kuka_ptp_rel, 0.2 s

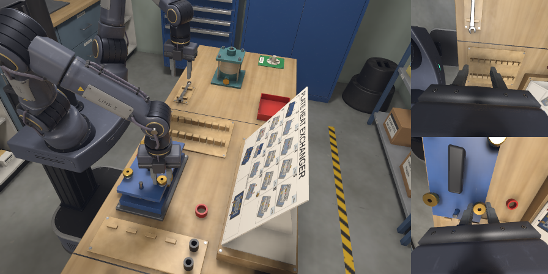R joints 11 25 9 104 -30 54 -91, 444 -266 104, 0 0 -100, 96 29 0, 29. L joints -41 12 -24 111 -16 65 115, 371 156 202, 0 0 -100, 100 0 0, 50. Torso joints 482. Base. Camera 668 -753 756, -15 72 -67, 97 24 4

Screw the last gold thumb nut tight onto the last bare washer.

R: PTP_REL {A1 -3.14, A2 -0.14, A3 -4.17, A4 -0.07, A5 2.04, A6 -0.72, A7 19.93}
R: GRIP(0.0)
